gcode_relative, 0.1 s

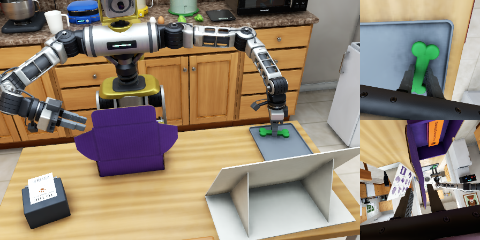R 526 -132 240, -1 88 -47, -100 -1 0, 30. L 389 577 19, 2 7 -100, -97 26 0, 24. Base. Camera 1408 75 840, -81 10 -57, 13 99 -3

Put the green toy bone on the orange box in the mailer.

T2 G91 G1 X0.1 Y0.0 Z1.3 A0.0 B0.0 C0.0 S20.2
